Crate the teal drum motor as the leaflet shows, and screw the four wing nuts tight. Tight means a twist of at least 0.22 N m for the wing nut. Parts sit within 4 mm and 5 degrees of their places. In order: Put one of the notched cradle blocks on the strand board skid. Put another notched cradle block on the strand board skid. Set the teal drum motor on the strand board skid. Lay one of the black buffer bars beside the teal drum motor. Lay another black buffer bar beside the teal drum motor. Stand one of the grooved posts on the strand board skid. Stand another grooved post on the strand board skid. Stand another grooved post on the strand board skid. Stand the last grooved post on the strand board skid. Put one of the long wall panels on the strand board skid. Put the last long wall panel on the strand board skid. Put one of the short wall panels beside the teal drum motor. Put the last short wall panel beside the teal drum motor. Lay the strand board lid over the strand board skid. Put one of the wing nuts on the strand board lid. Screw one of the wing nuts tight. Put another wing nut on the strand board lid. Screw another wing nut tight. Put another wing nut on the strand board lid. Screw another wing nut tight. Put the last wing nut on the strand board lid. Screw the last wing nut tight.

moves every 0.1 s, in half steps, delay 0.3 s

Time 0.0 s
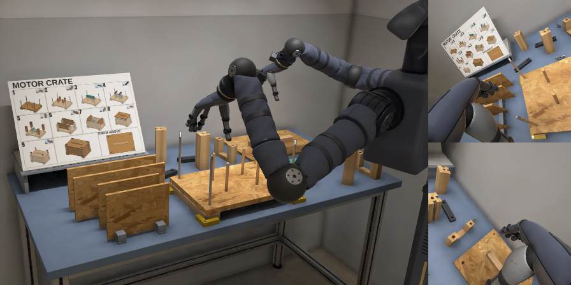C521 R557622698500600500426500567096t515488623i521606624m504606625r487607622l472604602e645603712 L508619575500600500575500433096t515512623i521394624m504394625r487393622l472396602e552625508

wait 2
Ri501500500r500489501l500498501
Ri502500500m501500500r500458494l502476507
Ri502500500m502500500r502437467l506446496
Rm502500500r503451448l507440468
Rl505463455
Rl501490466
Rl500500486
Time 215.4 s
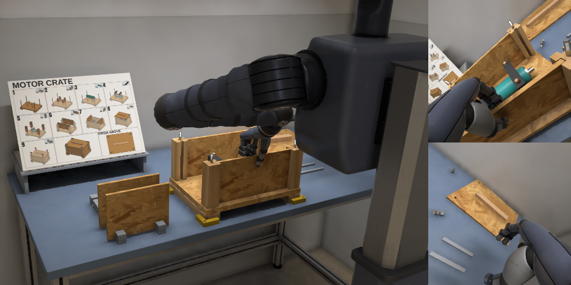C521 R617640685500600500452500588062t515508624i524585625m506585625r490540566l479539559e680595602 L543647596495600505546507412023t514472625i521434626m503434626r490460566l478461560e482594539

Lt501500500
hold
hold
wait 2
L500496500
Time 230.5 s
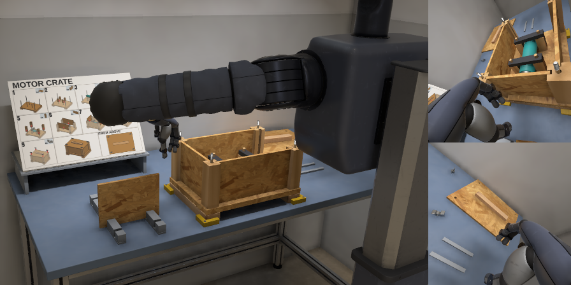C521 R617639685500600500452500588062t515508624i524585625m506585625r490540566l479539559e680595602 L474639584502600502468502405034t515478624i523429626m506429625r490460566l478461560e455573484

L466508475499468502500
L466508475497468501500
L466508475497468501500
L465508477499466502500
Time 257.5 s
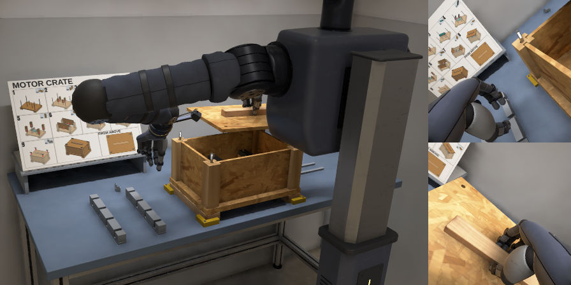C521 R537619631500600500452500588024t515527624i521566626m505566626r487566622l472561609e616610631 L467650586500600499546499411027t515474625i523432625m506432626r490460566l478461560e444576494

R484534470e490500497
R497528491e504510495
Re503504499
hold
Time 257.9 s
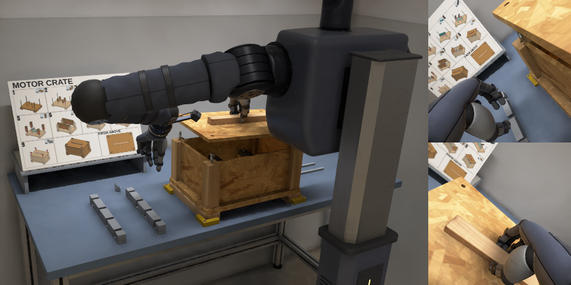C521 R528623618500600501450500587024t515527624i521566626m505566626r487566622l472561609e606608631 L466650585500600499546499411027t515474625i523432625m506432626r490460566l478461560e444576494

hold
hold
R501496498
R501500498
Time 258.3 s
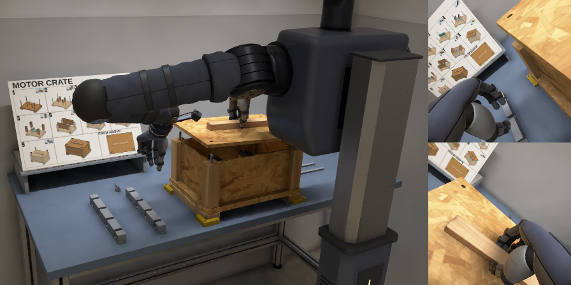C521 R528625618500600500450500587024t515527624i521566626m505566626r487566622l472561609e606609631 L467650586500600499546499411027t515474625i523432625m506432626r490460566l478461560e444576494

R500506500503498497500t503535485m499489495r501494498l501500500
R499510502506496495500
R497510501508496496500
R498506499
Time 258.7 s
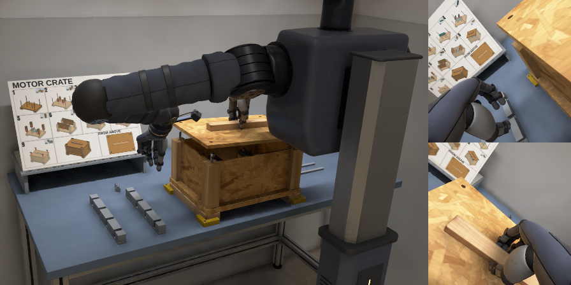C521 R528626618501600501450500587024t515527624i521566626m505566626r487566622l472561609e606609630 L467649586500600499546499411027t515474625i523432625m506432626r490460566l478461560e444576494

hold
hold
hold
R502496501499496502500
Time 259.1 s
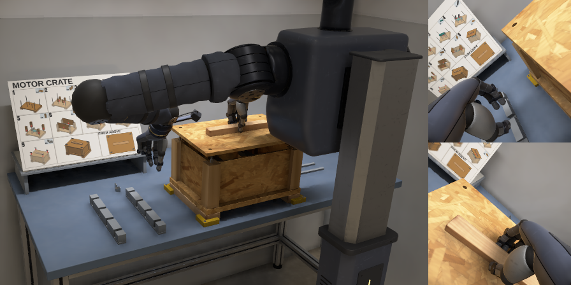C521 R528628618503600504448498586024t516527624i521566626m504565625r488565622l473561609e606609630 L467650586500600499546499411027t515474625i523432625m506432626r490460566l478461560e444576494

R504496501497492501500
hold
R503494499499498502500
hold
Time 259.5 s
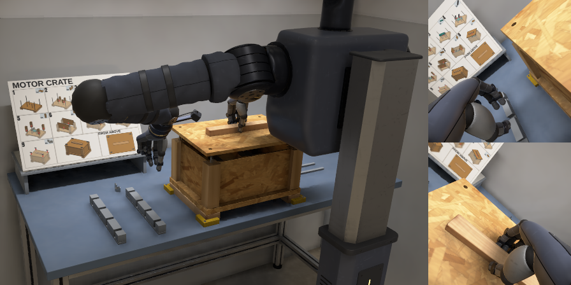C521 R528628618502600503446498584024t516527624i521566626m504565625r488565621l473561609e608609631 L467650586500600499546499411027t515474625i523432625m506432626r490460566l478461560e444576494

hold
R500496500
R500502500t501535485l499499500
R501506498
R501506498
